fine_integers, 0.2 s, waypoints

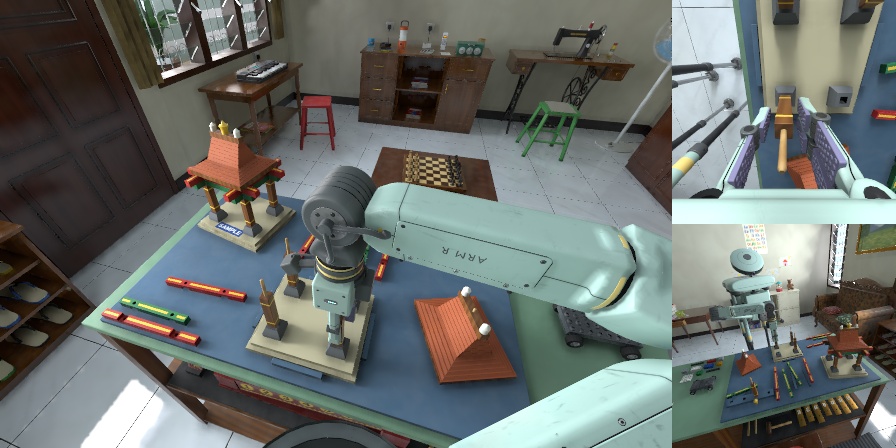R 483 -23 130, -2 1 -100, 94 -34 -2, 34. Base. Camera 240 -5 567, 75 -4 -66, -6 -100 0
48284,-2288,13046,-25595,-17981,165,3354,0,0,0

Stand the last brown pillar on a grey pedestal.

48295,-2288,13083,-25617,-17997,148,3571,2,-2,-6
